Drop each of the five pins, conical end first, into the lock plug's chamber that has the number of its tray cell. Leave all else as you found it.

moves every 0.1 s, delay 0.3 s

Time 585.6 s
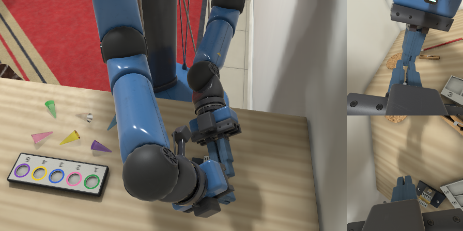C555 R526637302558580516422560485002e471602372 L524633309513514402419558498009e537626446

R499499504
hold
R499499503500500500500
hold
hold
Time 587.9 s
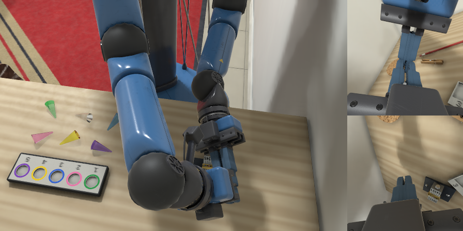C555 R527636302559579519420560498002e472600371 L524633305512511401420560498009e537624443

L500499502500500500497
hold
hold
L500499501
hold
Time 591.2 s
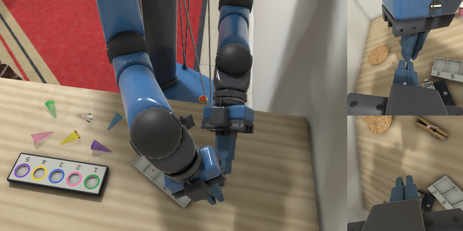C555 R517642304545588485411542480006e469620390 L522635314483549414423547542002e543625443

R479512515486501506500 L495508511516511502500
R480512515486501506500 L495509510515511502500
R482511514486501507500 L496510509515510503500
R485509513485501507500 L496510508515510503500
R488506510486501506500 L497510506514510502500
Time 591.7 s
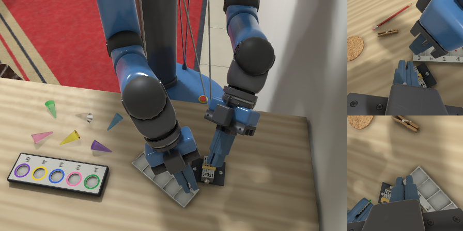C555 R505648312535585460407525472006e463632410 L519639320465569437433528569002e545619435

R491504507488501505500 L498510505513510501500
R495502505490501504500 L498508504511508501500
R498501504492500503500 L499505503508505501500
R499500502 L500503503504503501500
L500501503
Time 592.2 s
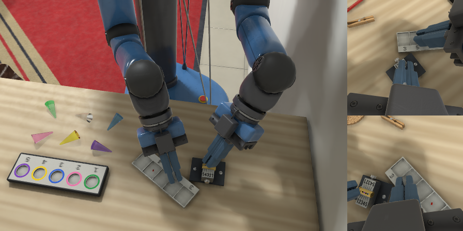C555 R498652317525576439405507470006e459637427 L517644322452581465447505585002e547609424

hold
hold
R499501501499500500500
hold
hold
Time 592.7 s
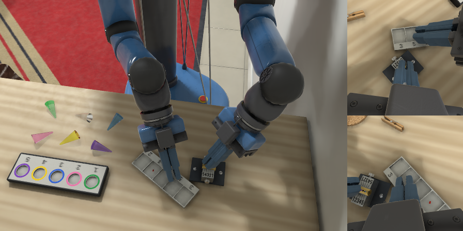C555 R498652317523573436405503470006e459638428 L517645322450582471450500587002e548607422

R500500501500501500500
R498499502500504500500
R495497503500507500500
R489494504500511501500
R484491506500514501500 L499501503
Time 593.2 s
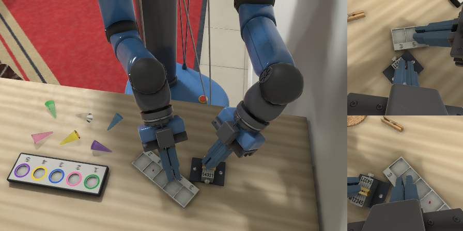C555 R498652317521572434404503472006e459638429 L517646322450582471450500587002e547607422

R480491508501514501500 L499502502
R479493509501514501500 L499502502
R482498507500513502500
R487503505500511502500
R493507503500509501500
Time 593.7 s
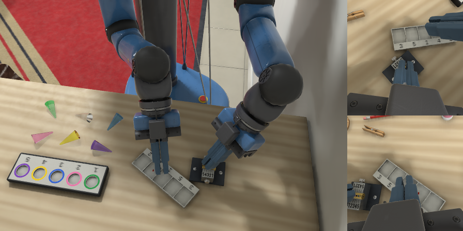C555 R489647320504573432400502496006e459638430 L517646322450582471450500587002e547607422

R497508502500506500500 L500501503
R498505501500503500500
L499500502
R500500501
hold
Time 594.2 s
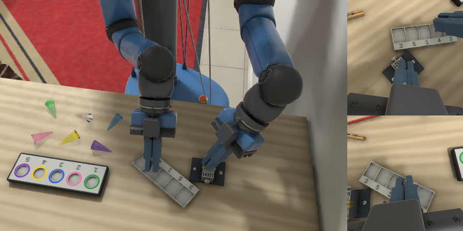C555 R486650321493573432401500510006e459638431 L517647322450582471450500587002e547607422

hold
hold
R499504501500503500500 L500500502
R498508501500506500500 L500501502
R498509501500505500500 L500502503
R500508501 L500502503
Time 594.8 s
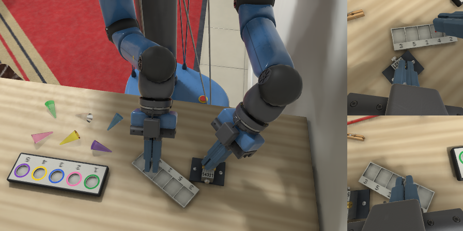C555 R486650321492573432401500512006e459638431 L517647322450582471450500587002e547607422

R500507502
R499505502 L499501502
R499504501 L499501502
R499503501 L499501502
R500503501
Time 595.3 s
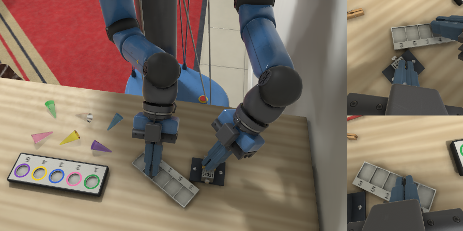C555 R485654321489573433401500516006e459638432 L517647322450582471450500587002e548607422

hold
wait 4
L500501502
hold
hold
hold
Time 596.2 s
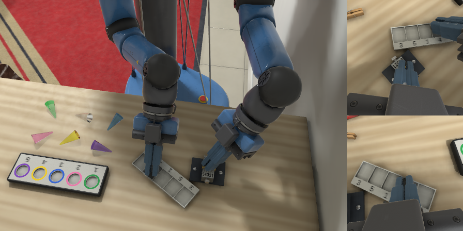C555 R485655321489573433401500516006e459638432 L517648322450582471450500587002e548607422

R499502501500500500497 L499501502500500499510
L499501502500500499507
hold
hold
R500502501 L500500501
